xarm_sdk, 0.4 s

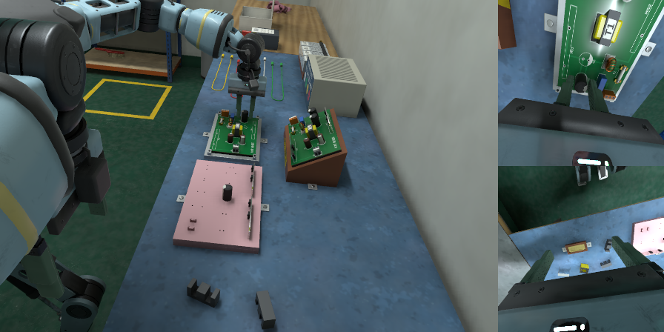R 317 -181 221, 0 0 -100, 0 100 0, 110. L 485 549 27, 0 0 -100, -100 1 0, 28. Base. Camera 499 -446 545, 2 81 -59, 99 5 9
right.set_servo_cartesian([317.4, -180.9, 220.9, 180.0, 0.0, 180.0])
right.set_gripper_position(850)
left.set_servo_cartesian([484.6, 548.7, 27.2, -179.8, 0.0, -90.8])
left.set_gripper_position(214)
base.move(0.0, 0.0, 0.0)

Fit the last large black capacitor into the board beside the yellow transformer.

left.set_servo_cartesian([483.2, 534.0, 54.5, -179.8, 0.0, -90.8])
base.move(-0.1, 0.2, 0.0)
